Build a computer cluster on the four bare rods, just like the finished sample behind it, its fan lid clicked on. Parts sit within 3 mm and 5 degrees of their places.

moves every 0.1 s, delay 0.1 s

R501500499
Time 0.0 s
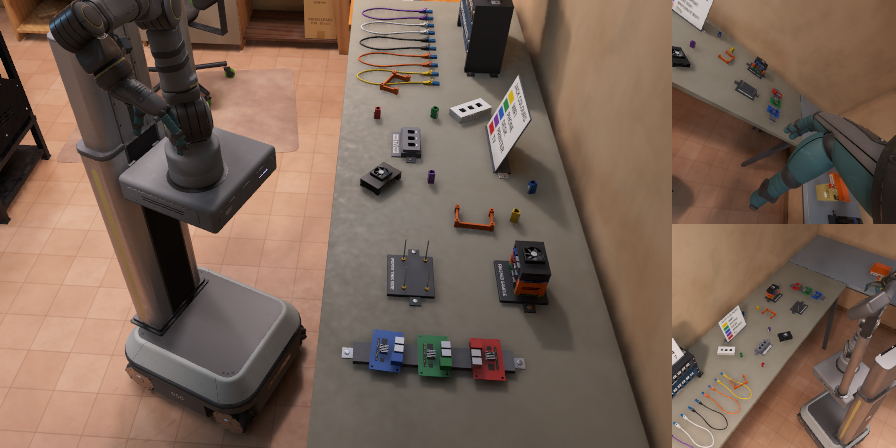C545 R424662469500600500590500456081t513490603i518589604m503590605e409640551

Rt500499500i500502500
Rt500493497i500508496m500505498
Rt499487493i500515491m500512493
Rt500483489i500521486m500515490
Rt499485488i500516488m500516488
Ri500511491m500511491
Ri500505494
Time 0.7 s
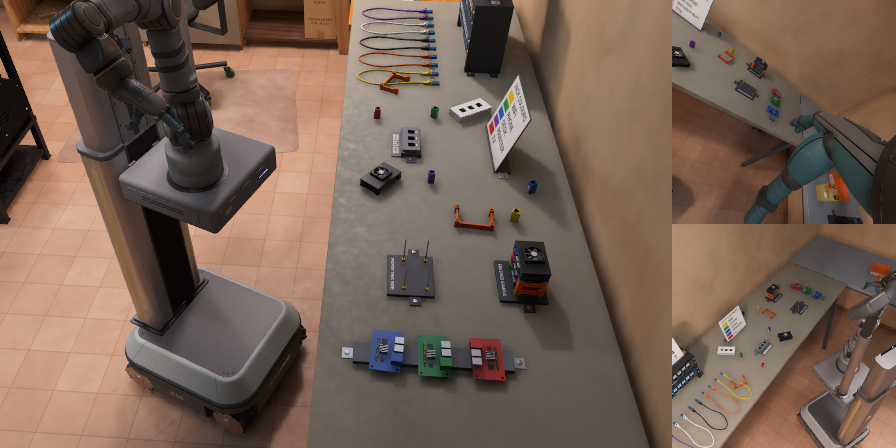C545 R424662468500600500590500456081t512471592i518608594m503607594e409640550

Rt501498498i500501497
Ri500500499
B502497505
B509490517
B518480534
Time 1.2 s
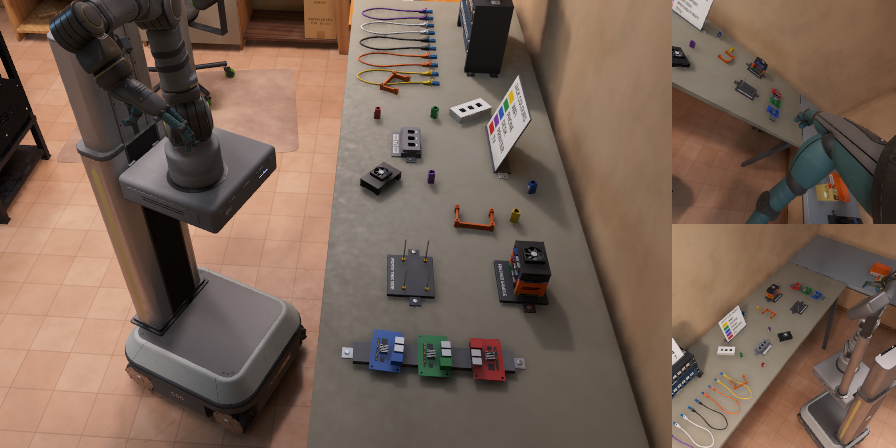C545 R425662469500600500590500456081t513469589i518610590m503610591e409640550

B527470550
B534462563
B539458571
B542457575
B541458574
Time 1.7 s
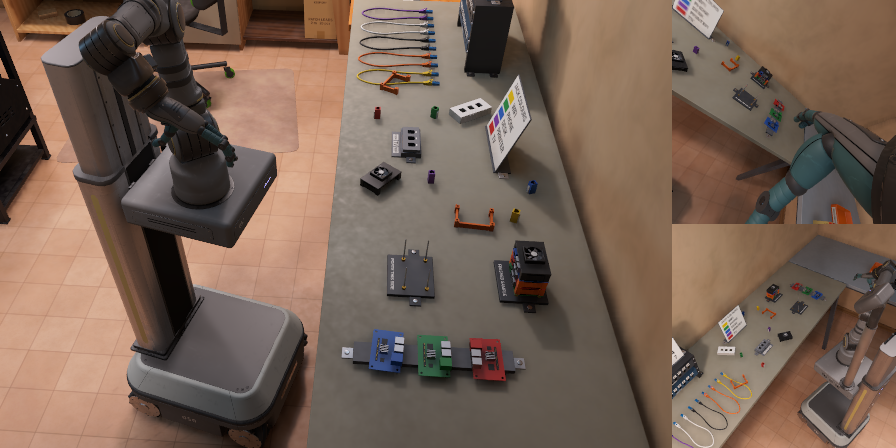C545 R448662452500600500597500475081t513469589i518610590m503610591e418640527

B537461568
B530466557
B522475542
B513485525
hold
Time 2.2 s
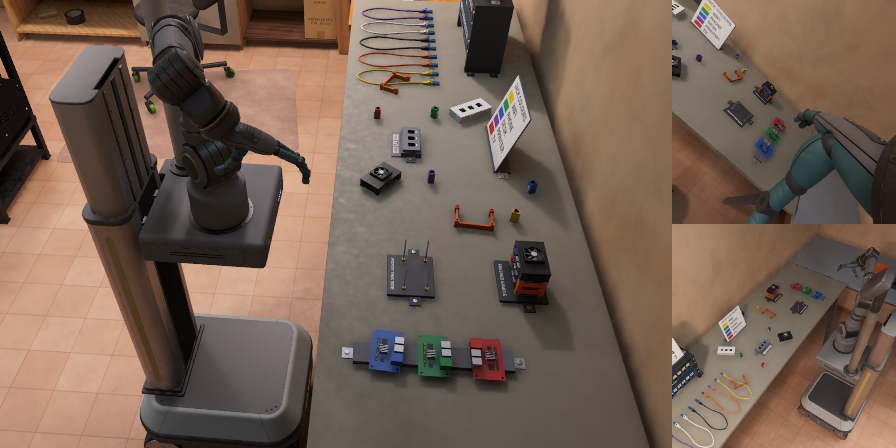C545 R473662442500600500600500493081t513469589i518610590m503610591e428640513

hold
hold
hold
hold
hold
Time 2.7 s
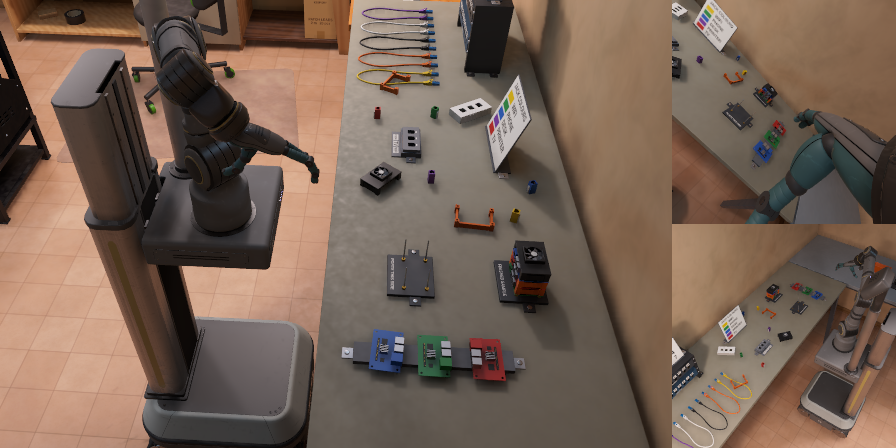C545 R475662442500600500600500495081t513469589i518610590m503610591e429640511

hold
R511494496500504500500t500505504i500495504m500495504
R523488491500509500500t500510508i500489508m500490508
R541486484500516500500t500511509i500488509m500489509
R555488479500520500500t500509506i500488508m500488508
R565492475500523500500t500505503i500489507m500488507
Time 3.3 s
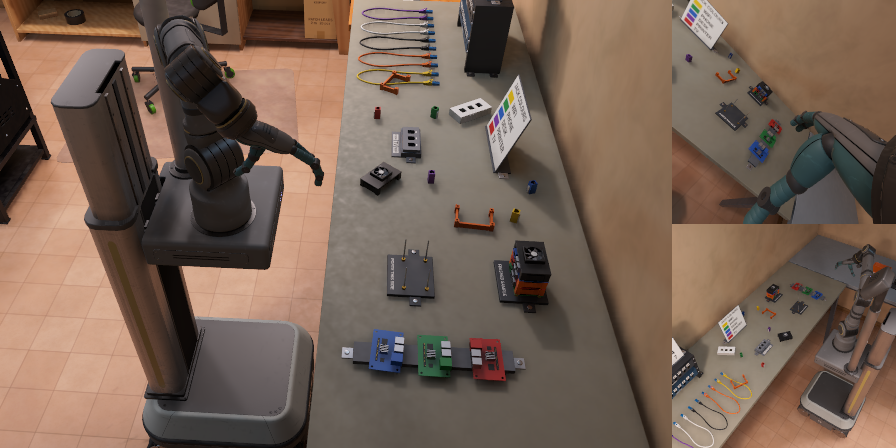C545 R480660440500600500599500488081t513476595i518602596m503602597e431640510

R571495473500525500500t500504502i500489506m500488505
R573498473500526499500t500504503i500489505m500488504
R574499472499526499500t500506504i500488503m500489502
R575500472499526499500t500507504i500491501m500489501
R574502472499526499500t500508503i500489500m500488500
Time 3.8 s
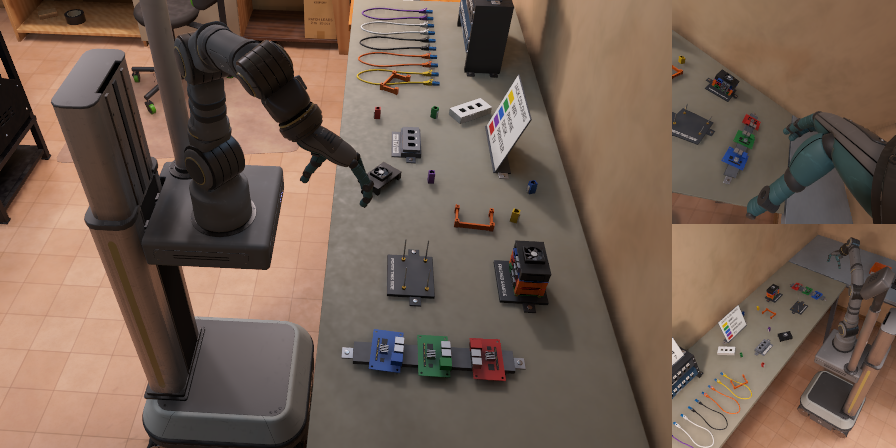C545 R505658430499600501591501458081t513484601i518585605m503585605e443641500

R572511473499526499500t500512503i500489500m500489500
R568522475499526499500t500514502i500489500m500488500
R560537478499526499500i500489500m500488500
R551550481499525499500t500509500i500489500m500488500
R541560485499525500500t500506499i500490500m500494500
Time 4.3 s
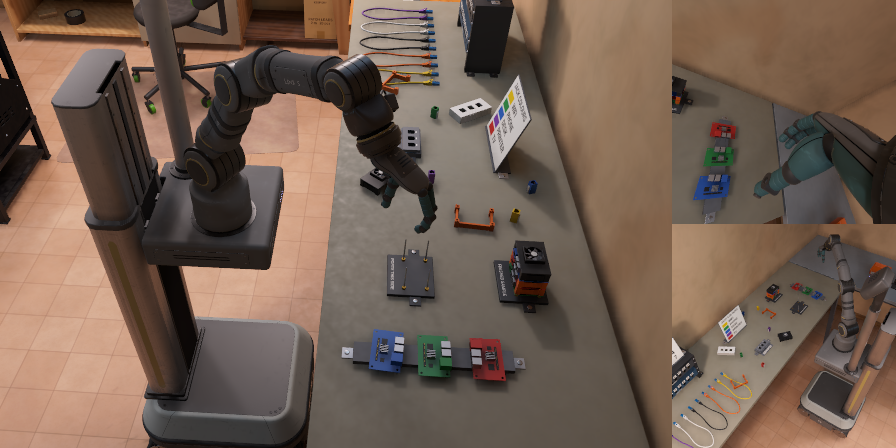C545 R532664420500600500569501428051t513502606i518566606m503565606e464650488

R532567488499525500500t500507499i500494500m500495500
R525572491500526500500t500508500i500497500
R519574492500526499500t500509500
R514575494500526499500t500511500
R511576495499526500500t501509498i500493498m500496498
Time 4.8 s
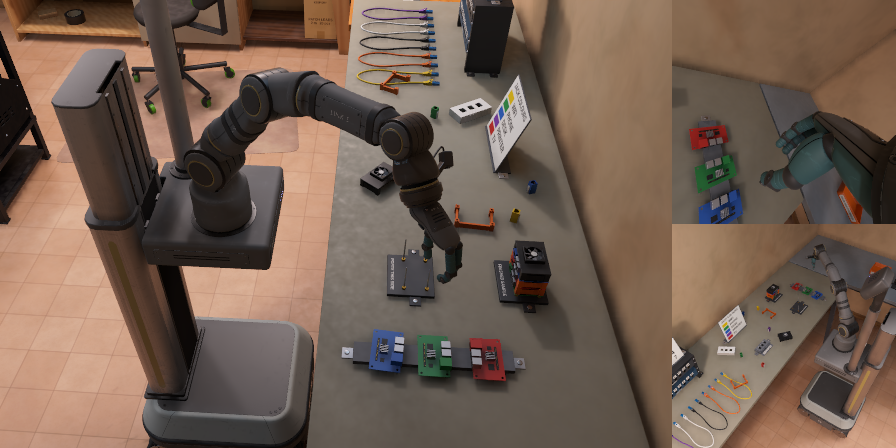C545 R544690415500600501542501409033t513513605i518558606m503558606e474654490

R508577497499526500500t500503500i500499500m500500499
R506577498499526500500t500502500i500501500
R505574498500525500500m500502501
R503569499500523500500
R502561499500519500500
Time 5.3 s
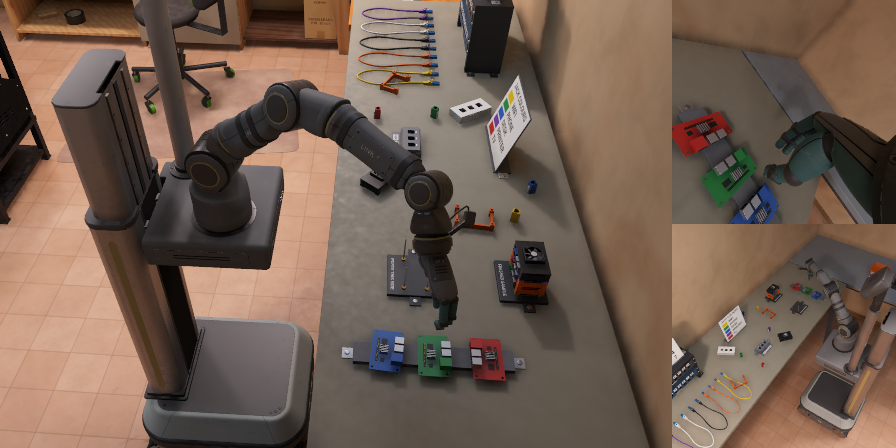C545 R546716414500600500513500401026t513519605i518557605m503558605e482661492

R501551500500515500500
R500535500
hold
hold
hold
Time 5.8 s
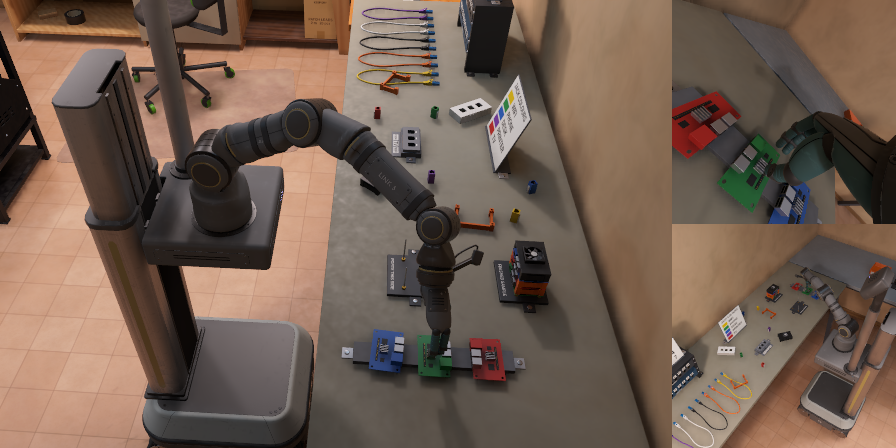C545 R547734414500600500494500400026t513520605i518558605m503558605e489670492

hold
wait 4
R500506500
R499513500499500500500
R499520501
R499522500
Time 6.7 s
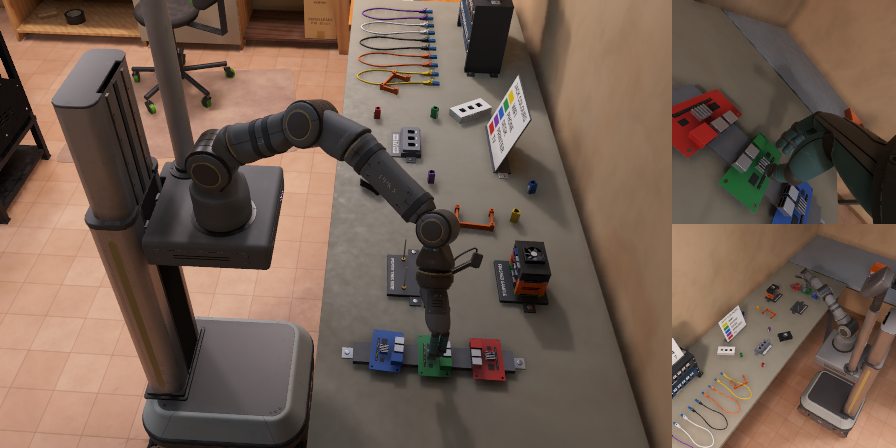C545 R547737414500600500494500400026t513520605i518558605m503558605e490671492

R500520500
R500516500
R500511500
hold
hold
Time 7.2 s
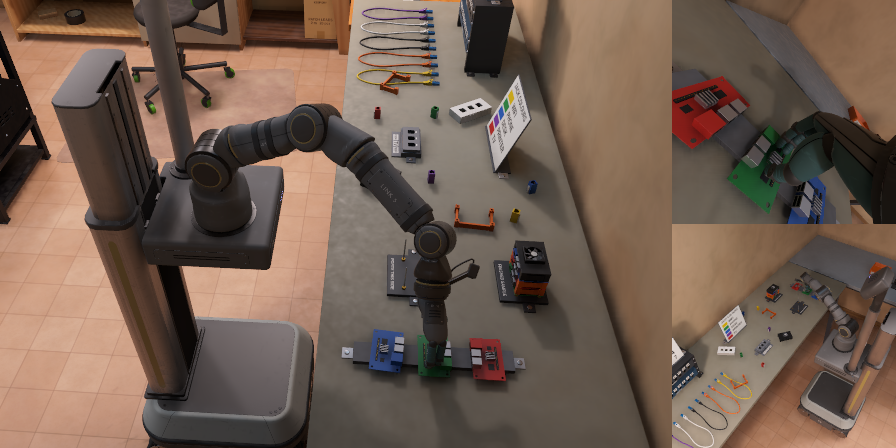C545 R547743414500600499494499400026t513520605i518558605m503558605e491673492

hold
Rt500504500i500497500m500497500
Rt500506500i500495500m500495500
Ri500495500m500495500
Rt500506500i500495500m500495500
Rt500506500i500495500m500495500
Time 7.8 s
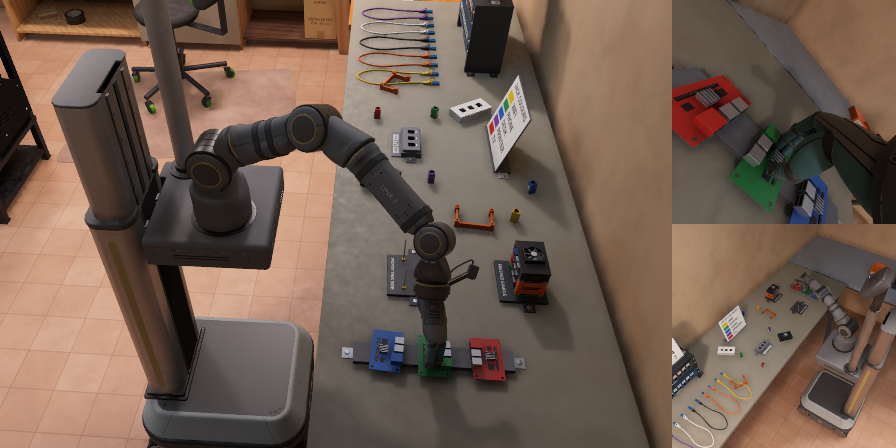C545 R547743414500600500494500400018t513524605i518554605m503554605e491673492

Rt500501500i500495500m500495500
Rt500503499i500499499m500499499
Rt500507498i500497499m500498499
Rt500510497i500496498
hold
Rm500497499
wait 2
R500491500
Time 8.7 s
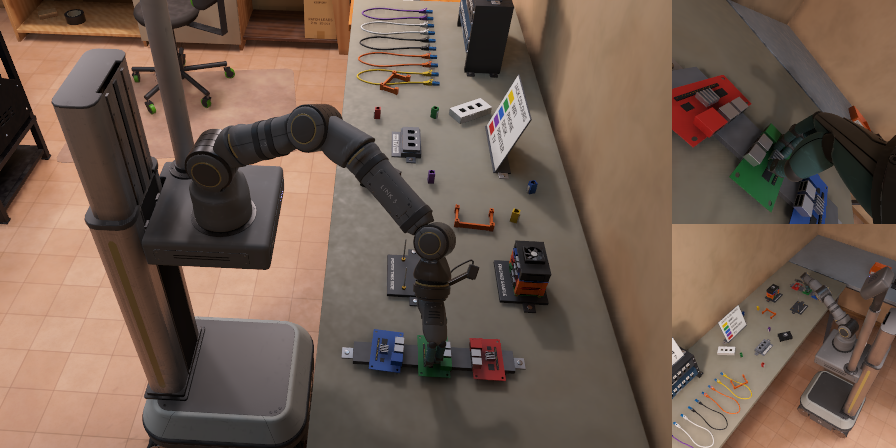C545 R547743414500600499494499400012t513527605i518551605m503551606e491673492

R500482500500499500500
R500476500500493500500
R500476501500486500500
R500478501500479500500
R499480502500475499500
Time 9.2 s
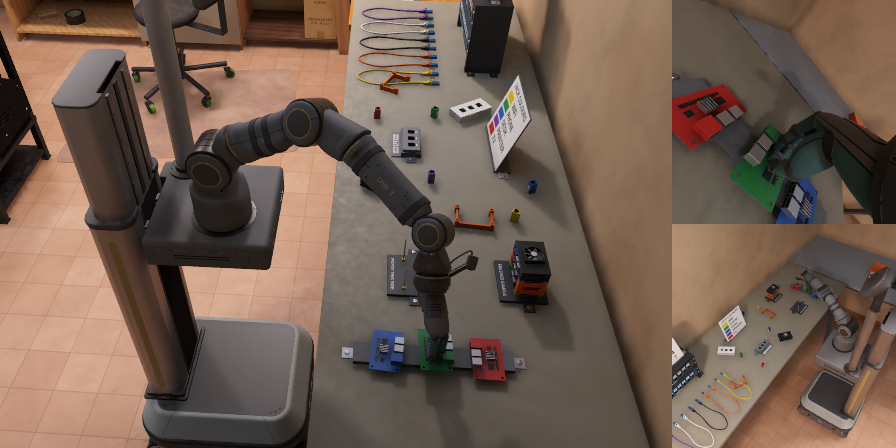C545 R547736414500600500504500400012t513527605i518551605m503551606e488668493

R500480503500473499500
R499480504500473499500
R500481507500473500500
R499482508500473500500
R499483510500473500500
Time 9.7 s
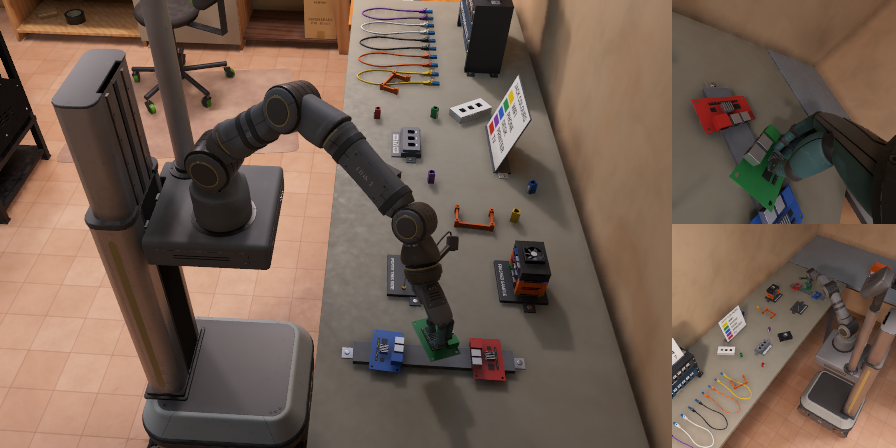C545 R547730416501600500535500406012t513527605i518551605m503551606e481660491

R499483511501472499500
R500484512501472499500
R500485513501472499500
R499487515500473500500
R499488516500473500500
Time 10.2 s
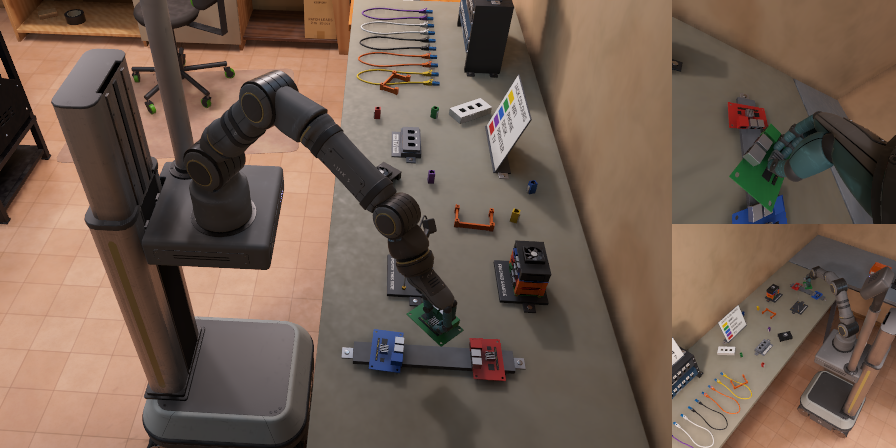C545 R546724421501600501568500427012t513527605i518551605m503551606e469653486

R499490517500473500500
R499491517500472500500
R500493518501472500500
R500493518501472499500
R500494519501472500500
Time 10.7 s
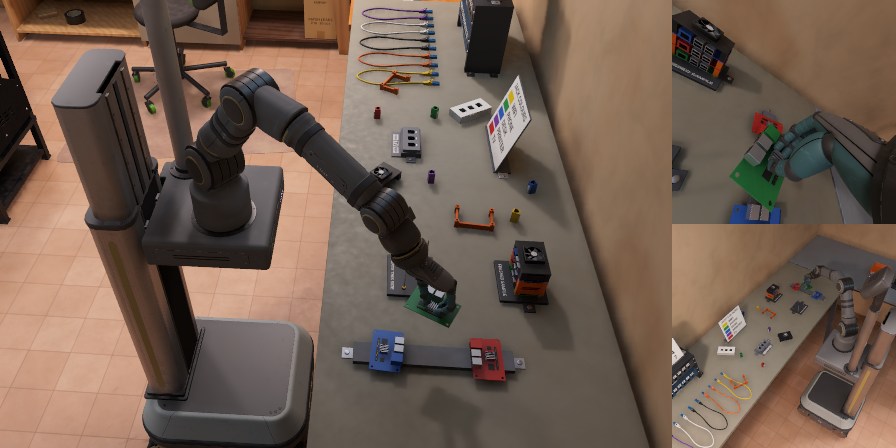C545 R546721427501600502589500455012t513527605i518551605m503551606e462651482

R499495518500472499500
R499496519500472500500t501507498m500496498
R499497519501472500500
R500497519501472500500
R500498519501473500500
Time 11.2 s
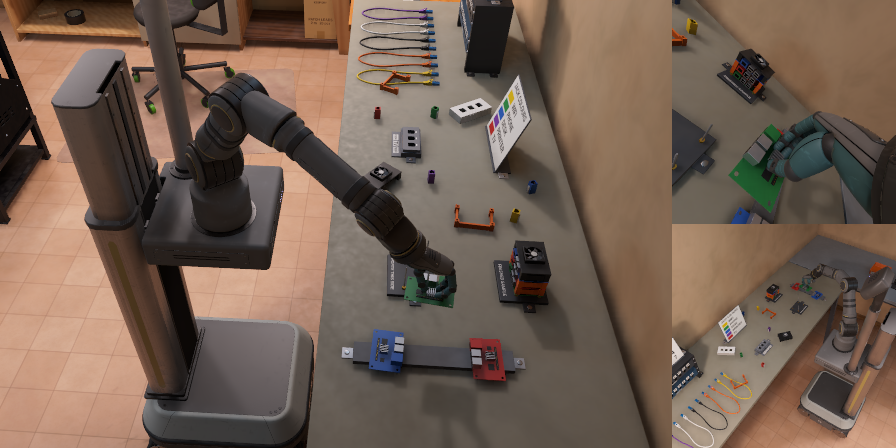C545 R546720434500600502599500486012t513526605i518551605m503551605e459651479

R500499519501473500500
R499499519501473500500
R500499520501472500500
R499500519500472500500
R500500520500472500500
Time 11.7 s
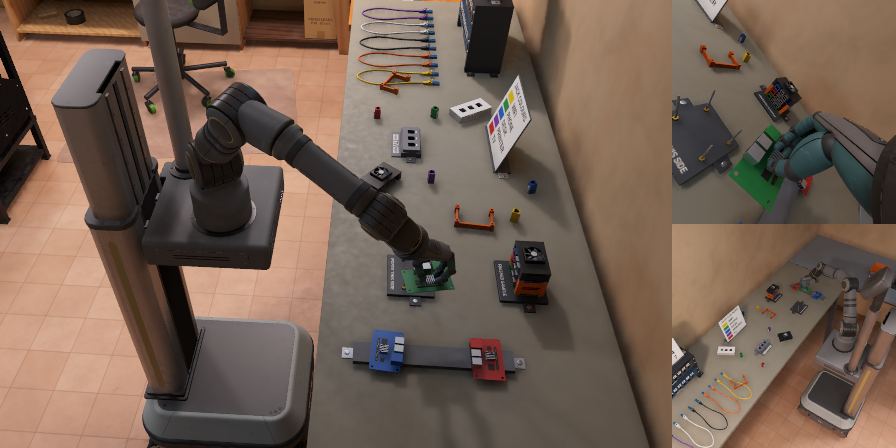C545 R545719441499600503598500521012t513526605i518551605m503551605e459654475

R499500519500473500500
R500500519501473500500
R499500519501473500500
R500500520501473500500
R500501520500473501500
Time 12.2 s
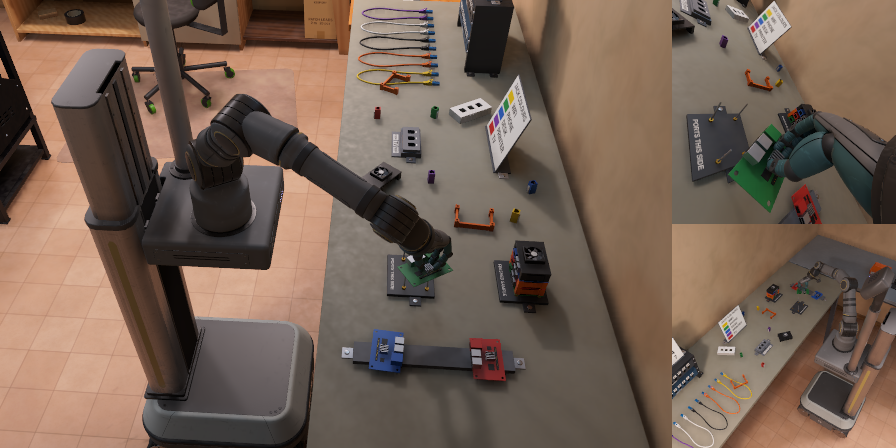C545 R545719448498600503584500554012t514526605i518551605m503551605e461657472

R500501520500472501500
R500501520500472501500
R499502519501472501500
R499502519501473500500
R499502519500473500500
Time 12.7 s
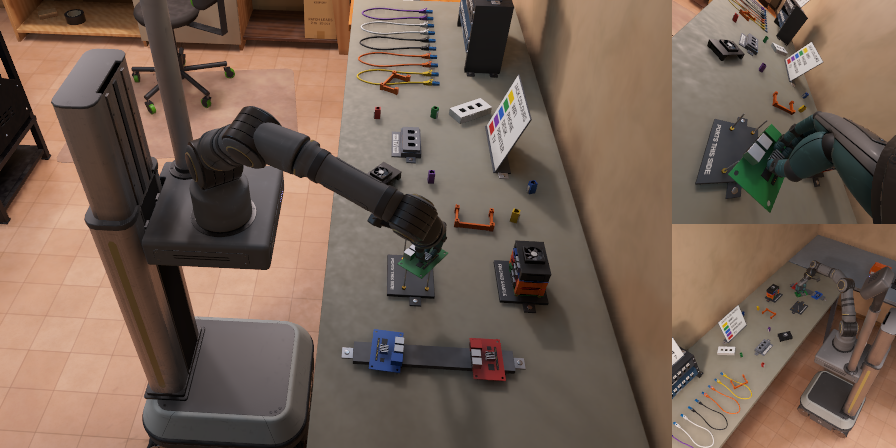C545 R545720456497600502557500582012t514526605i518551605m503551605e466663469

R500503520500473500500
R500503520500473501500
R500505519500473501500
R499506517500474501500
R499508514500476501500
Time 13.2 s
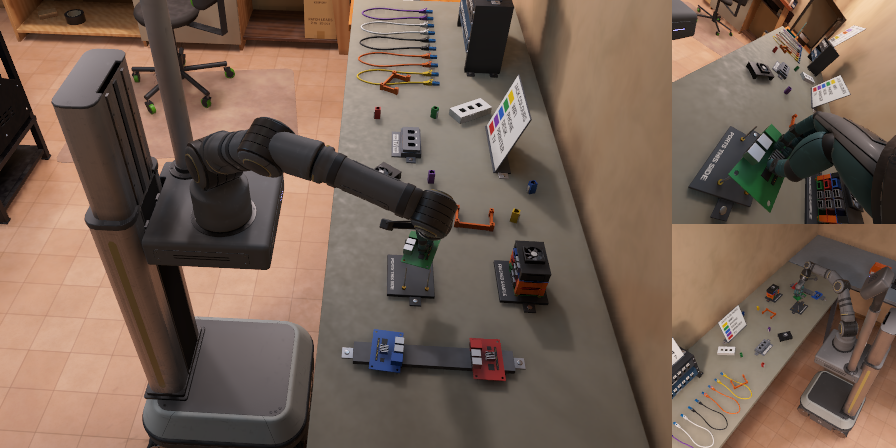C545 R545721463496600501525500597012t514526605i518551605m503551605e472667469

R499510510500481500500t499508498i499495499m501497499
R500512506500487500500
R500510503500492500500
hold
hold
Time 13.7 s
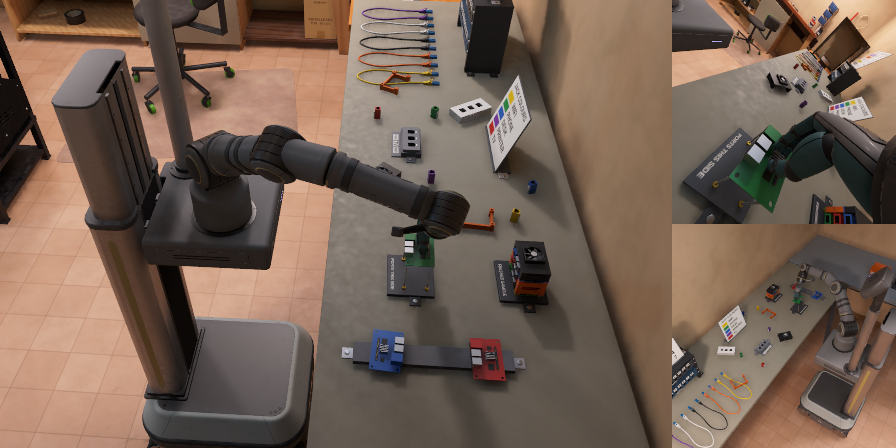C545 R545725466495600500507500600012t513526605i517551605m504551605e476671469

hold
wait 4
R500500500501500501500
R499501501502499502500
R498502501503499503500
R498504501
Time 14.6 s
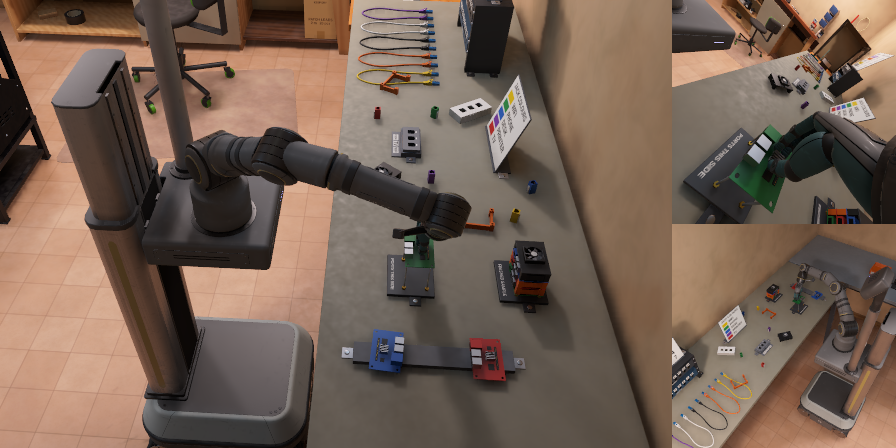C545 R544726466494600501506499600012t513526605i517551605m504551605e477672469

R499506500
R500507500
R500508500
R500508500
R500507500
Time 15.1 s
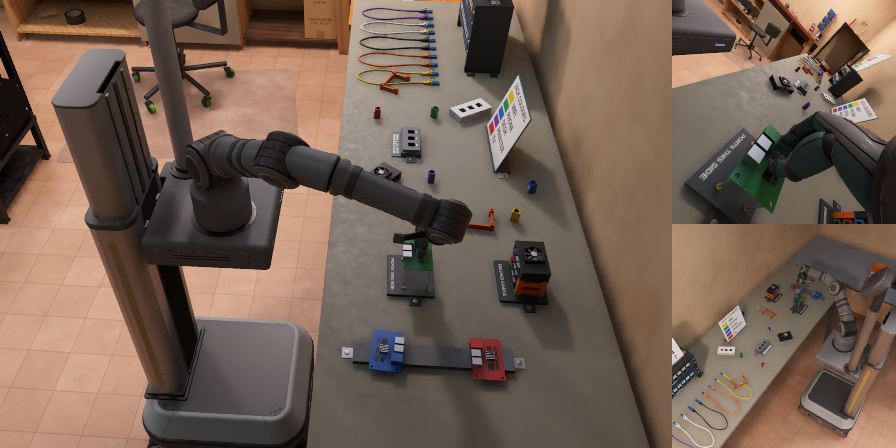C545 R544728466492600503506498600012t513526605i517551605m504551605e478673469

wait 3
R500500500
hold
hold
R500506500
R500513500t501508498m500498499
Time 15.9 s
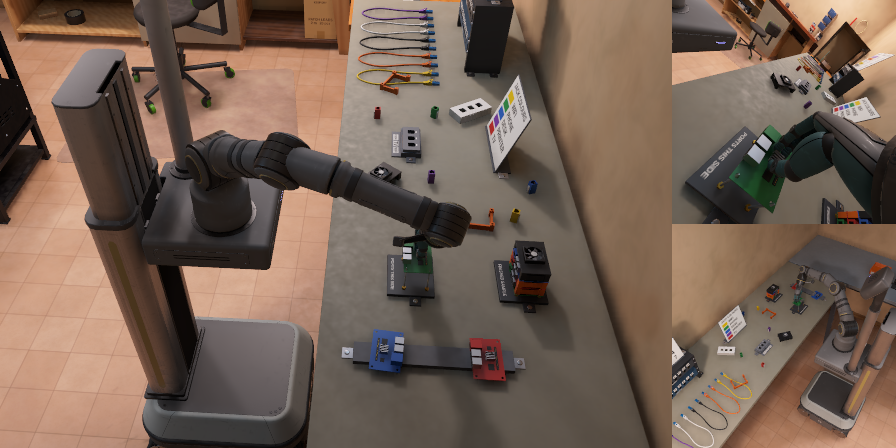C545 R544730466493600503506498600012t513526605i517551605m504551605e478674468

R500519500
R500522500
R500523500
R500523500
R500521500
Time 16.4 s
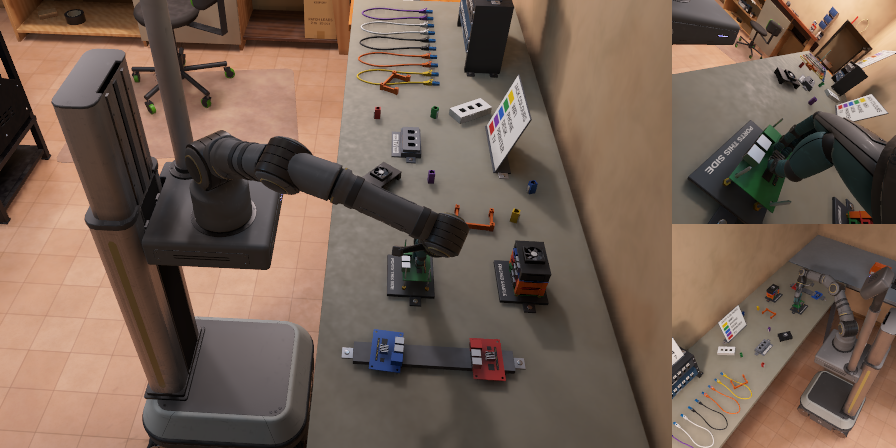C545 R544737466492600503506498600012t513526605i517551605m504551605e478676467

R500518500
R500512500
hold
hold
hold
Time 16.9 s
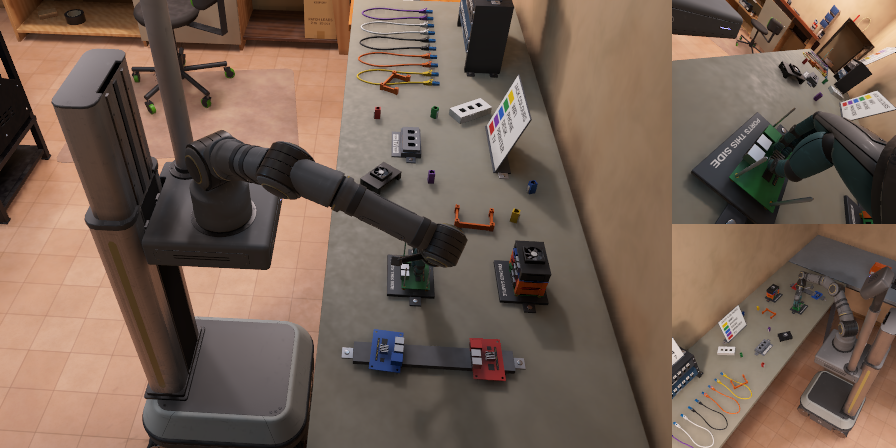C545 R544742466493600503506498600012t513526605i517551606m504551605e479678467

Rt501506499i500496499
R500498500t500502500i500499500m500499500
R500487500t500499500i500501500m500501500
R500474500t500499500i500501500m500502500
R500456500t500498500i500502500m500502500
R500444500t500497500i500503500m500503500
R500440500t500494500i500507500m500506500
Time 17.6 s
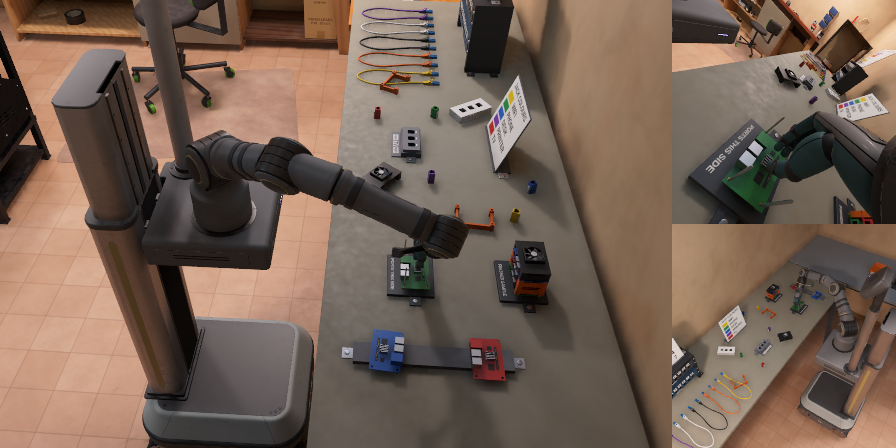C545 R544732466493600503506498600017t513524605i517553606m504554605e478674468

R500445500t500490500i500511500m500511500
R500461501t500486500i500515500m500515500
Rt500483500i500517500m500518500
Rt500481500i500518500m500518500
Rt500481499i501518499m500518500
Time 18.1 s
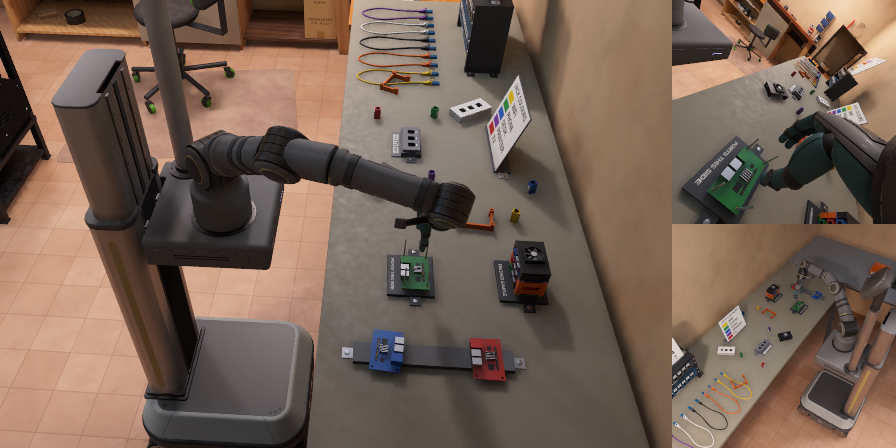C545 R544718466493600503506498600052t513508605i517571606m504572605e478672470

Rt500482496i501518496m500518498
hold
hold
Rt500498499i500502499
Rt500499500 B500503500
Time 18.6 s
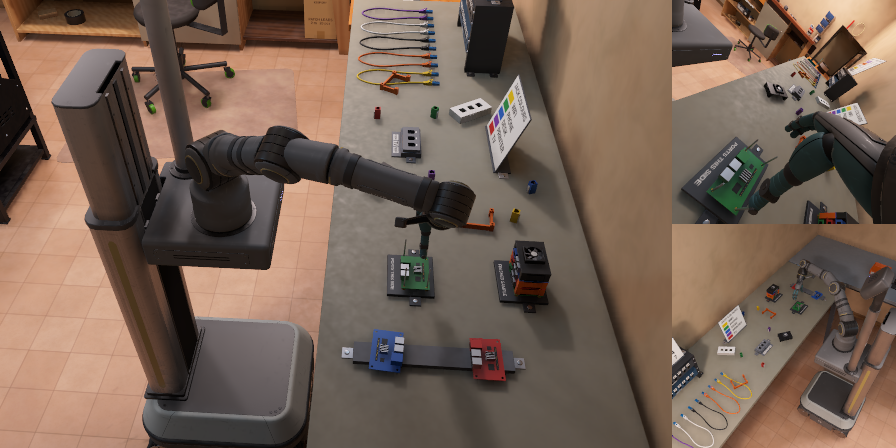C545 R544718466493600503506498600081t513487602i518592602m504592604e478672470

B500514500
B499531500
R500499503 B499547500
B498556501
B499558501
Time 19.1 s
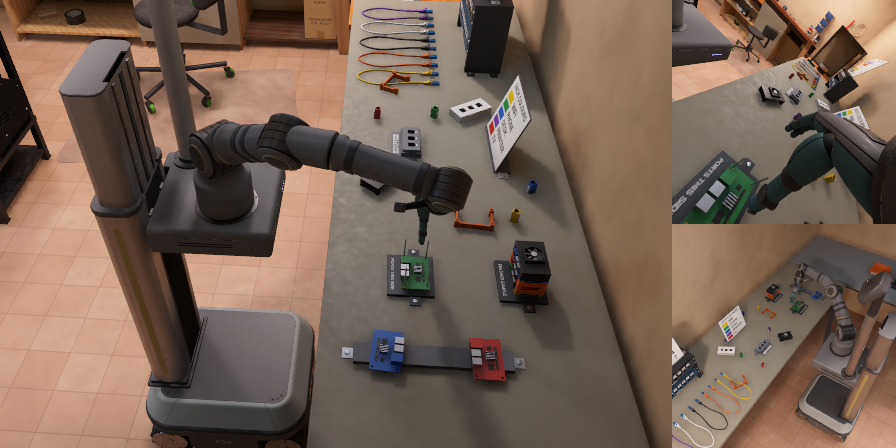C545 R544718483493600503505498600081t513486602i518592602m504593604e478672486

B499553501
B499542500
R500500498 B499525500
hold
hold
